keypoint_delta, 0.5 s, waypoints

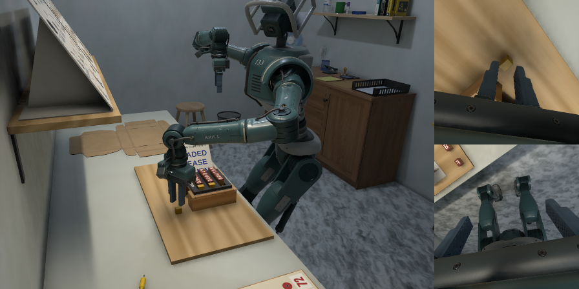R 9 338 1452, 0 100 0, -7 0 100, 110. L -115 566 913, 0 100 0, -83 0 56, 24. Base. Camera 628, 0 39 92, 100 -1 0

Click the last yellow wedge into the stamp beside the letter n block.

R500500500 L501499498488499461514499540
